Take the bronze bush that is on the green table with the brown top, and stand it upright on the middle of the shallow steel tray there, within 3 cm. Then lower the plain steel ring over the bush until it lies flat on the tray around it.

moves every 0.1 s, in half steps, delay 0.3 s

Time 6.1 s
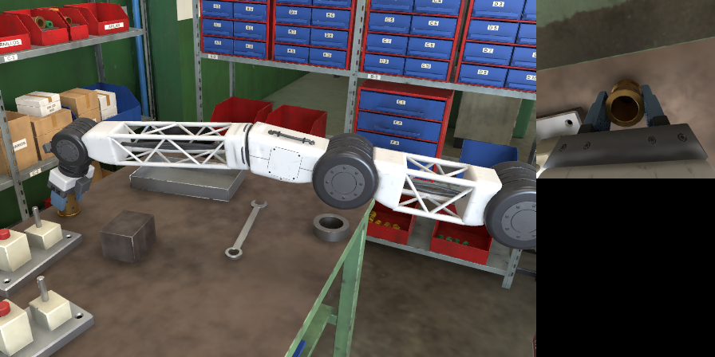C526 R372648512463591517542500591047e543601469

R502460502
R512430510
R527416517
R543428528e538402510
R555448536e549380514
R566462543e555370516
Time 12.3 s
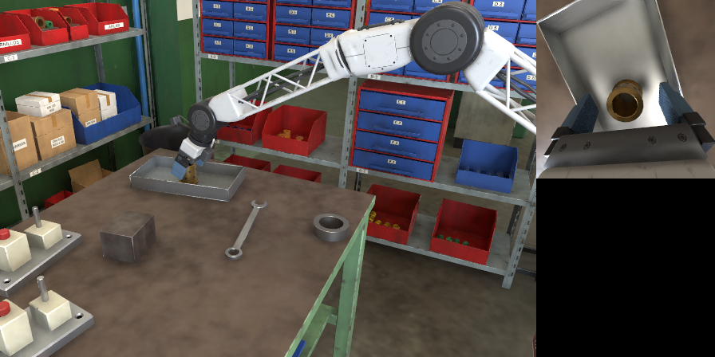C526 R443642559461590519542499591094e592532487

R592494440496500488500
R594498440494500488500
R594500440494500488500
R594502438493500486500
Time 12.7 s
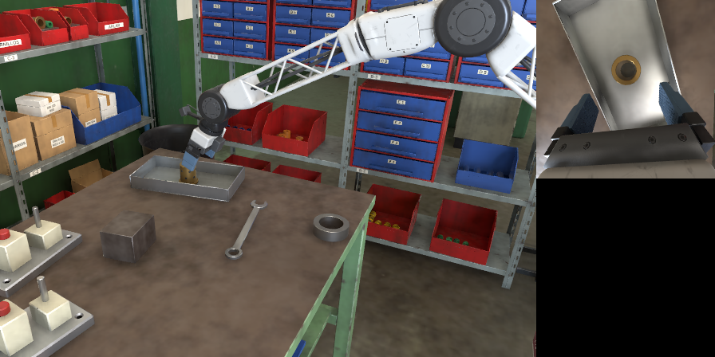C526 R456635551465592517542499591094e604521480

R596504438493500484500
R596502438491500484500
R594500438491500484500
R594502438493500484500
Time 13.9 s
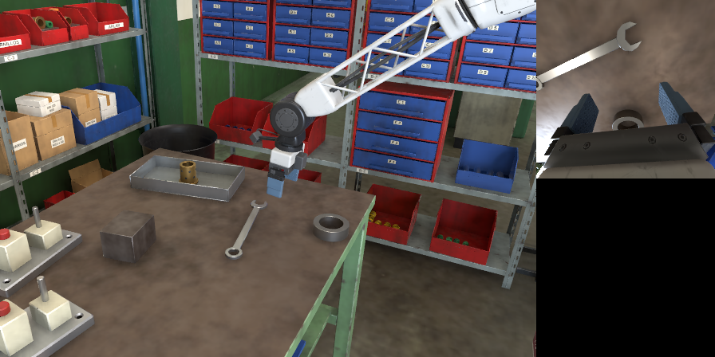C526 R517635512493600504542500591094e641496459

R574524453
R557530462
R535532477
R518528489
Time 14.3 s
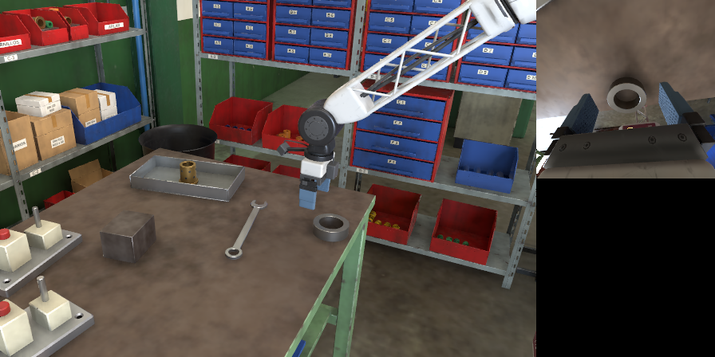C526 R536637500499600500542500591094e653492453

R506518496
hold
hold
hold
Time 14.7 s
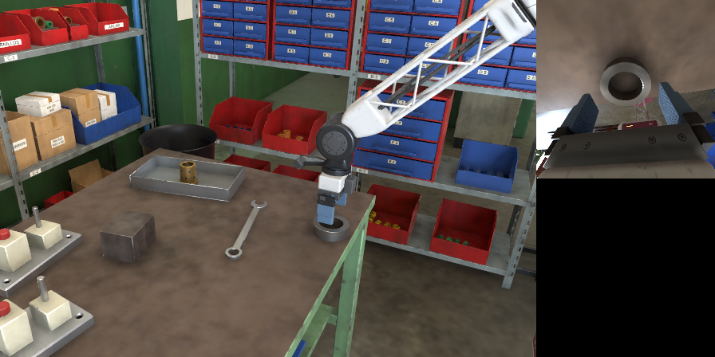C526 R542643496500600500542500591094e654492453

R500516500
R498530500
R500538500
R500536502
R500532502
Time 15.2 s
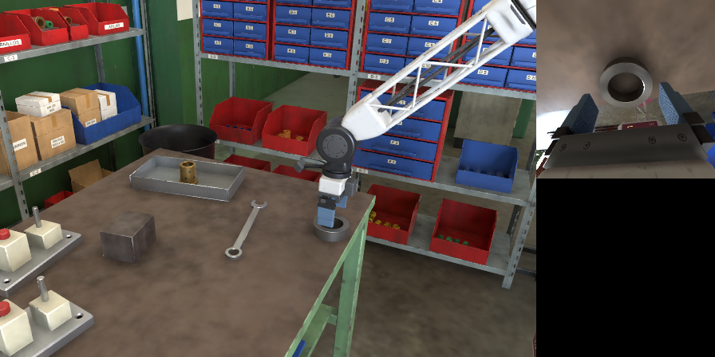C526 R542646495500600500542500591094e652493453

R500526500500500500460
R500516500500500500460
R500508500500500500460
hold
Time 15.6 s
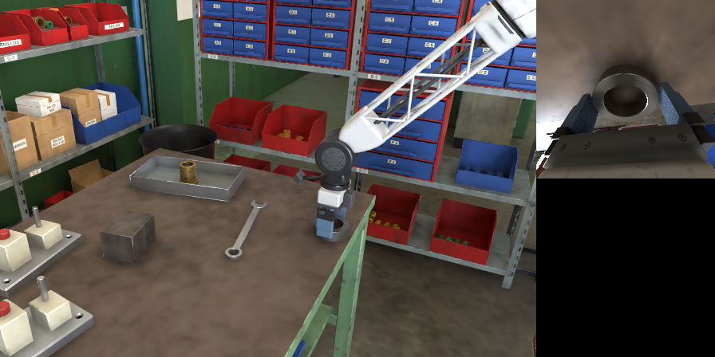C526 R542653496500600500542500591094e648495455

R500500500500500500460
R500500500500500500490
R500500500500500500490
R500500500500500500490
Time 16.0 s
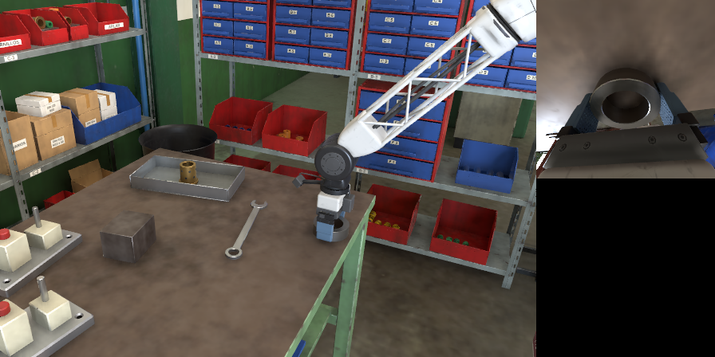C526 R542655496500600500542500591086e647496455

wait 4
R500482500
R498462500
R488432506
R476412513
R455412528
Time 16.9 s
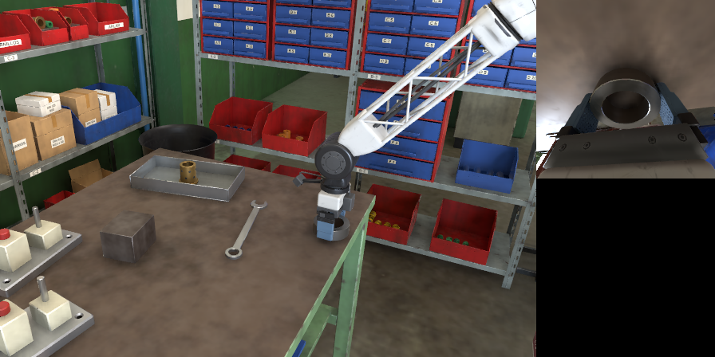C526 R542651496500600500542500591086e649495454

R434428543
R418452553
R410472558
R408486560
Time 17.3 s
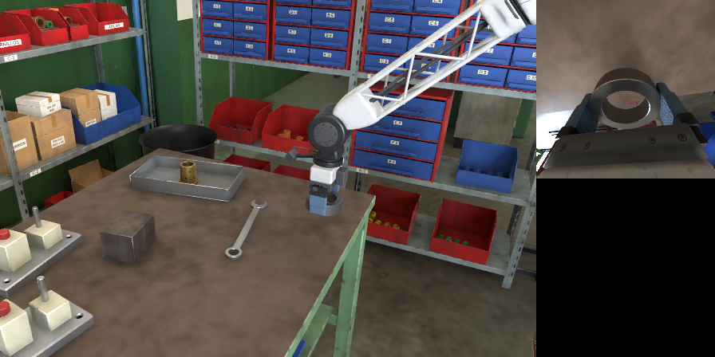C526 R533635501500600500542500591086e651493455

R408492560
R406496560
R406496560
R406498562
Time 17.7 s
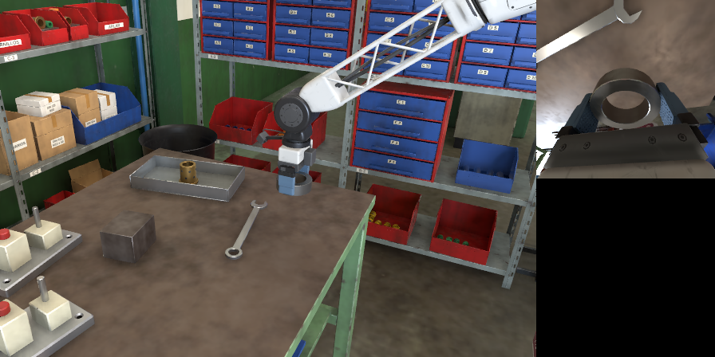C526 R514632514500600500542500591086e636498462

R406498562
R406496560
R406496560
R406498562
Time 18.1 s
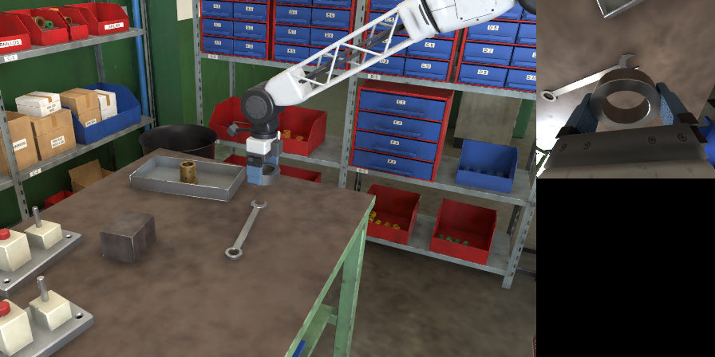C526 R494632527500600500542500591086e620507471

R406496562
R406496560
R404496560
R406500558
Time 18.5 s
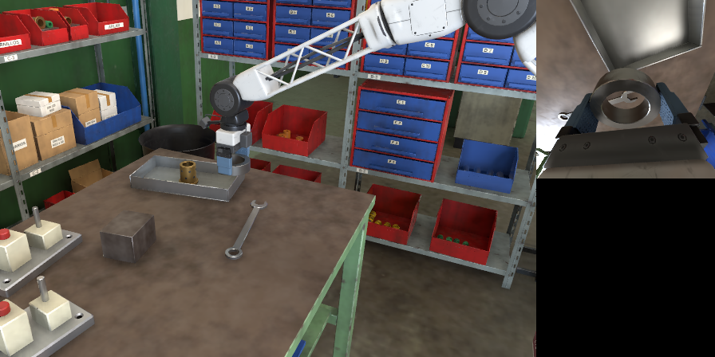C526 R474632540500600500542500591086e604519479

R410500558
R422504551
R436506543
R453510530
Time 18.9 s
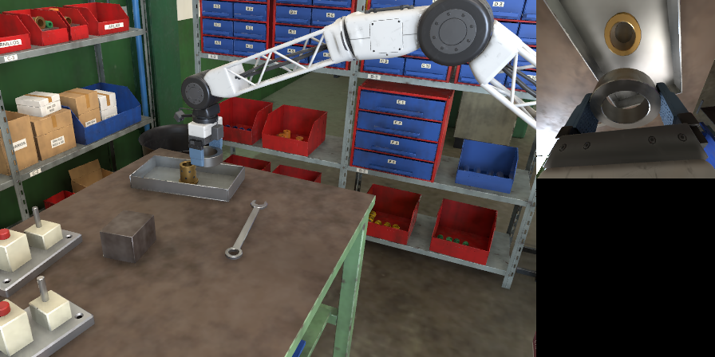C526 R454632552500600500542500591086e589534488

R471510519
R486506509
hold
hold
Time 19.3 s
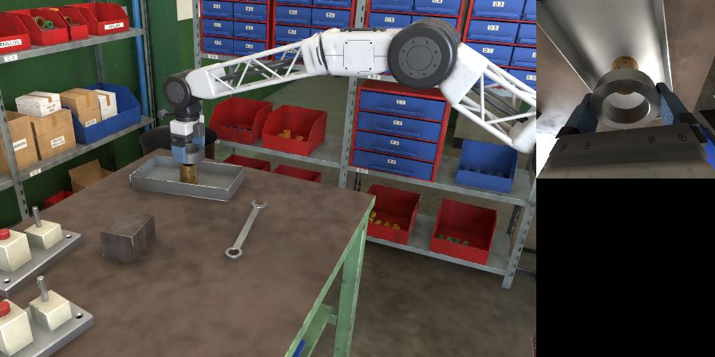C526 R444634559500600500542500591086e580545493

hold
R500514498
R500534498
R500552498
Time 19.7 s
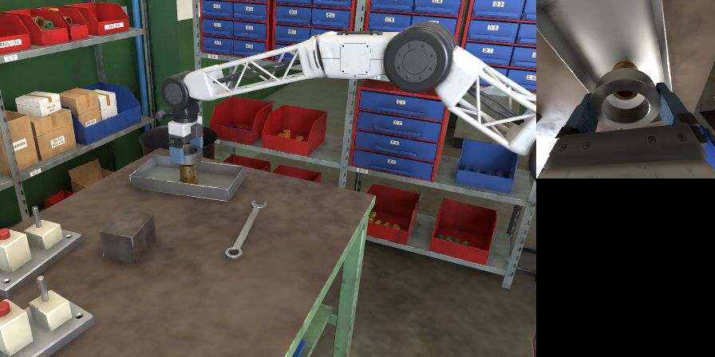C526 R443635559500600500542500591086e580546493

R500556500
R500550500
R500534500
R500512500
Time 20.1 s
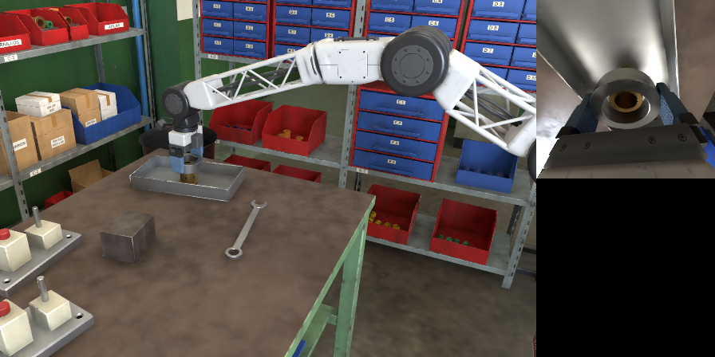C526 R443645559500600500542500591086e578549494

R500502500
hold
hold
R502500500
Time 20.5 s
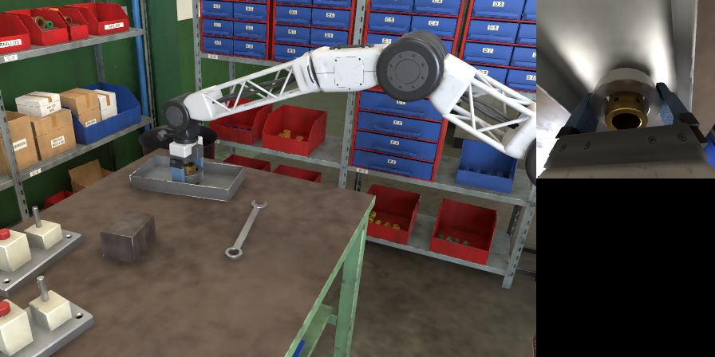C526 R443650559500600500542500591086e577551494

R502506500
R500512502
R500516500
R500510500
hold
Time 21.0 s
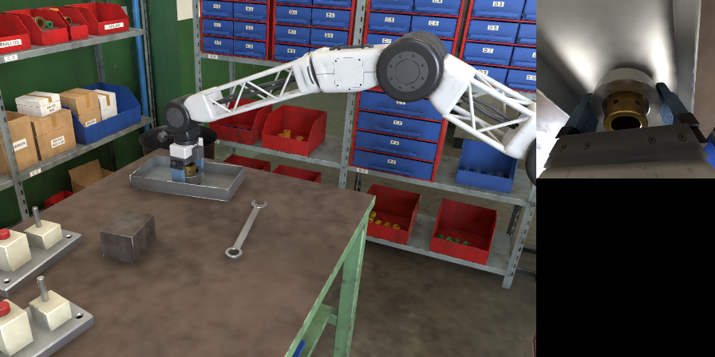C526 R443652559500600500542500591086e577551495

hold
R500502500500500500510
hold
hold
hold
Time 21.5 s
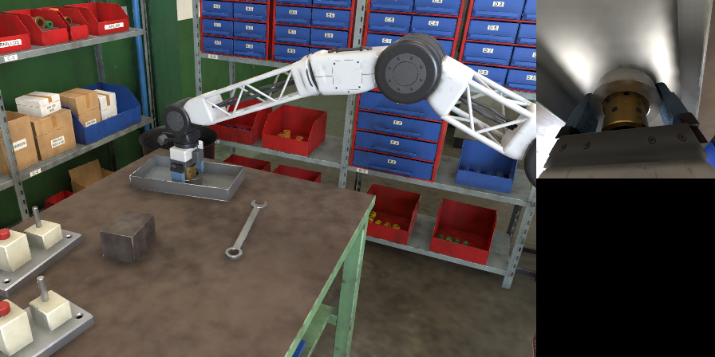C526 R443654559500600500542500591086e576552495

R502500500
R502486500
R500470500
R500454500
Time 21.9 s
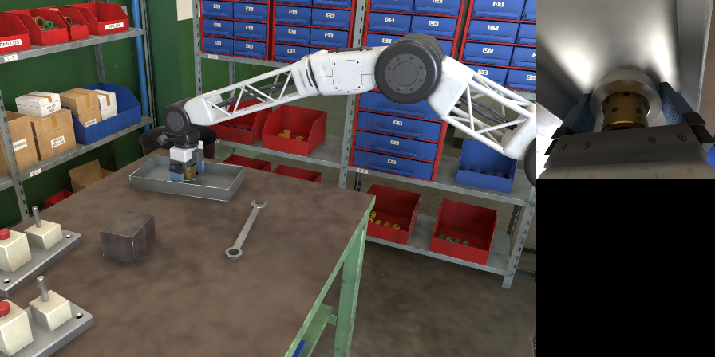C526 R443654559500600500542500591094e576552495

R500442500
R500424500
R500416500
R500420500
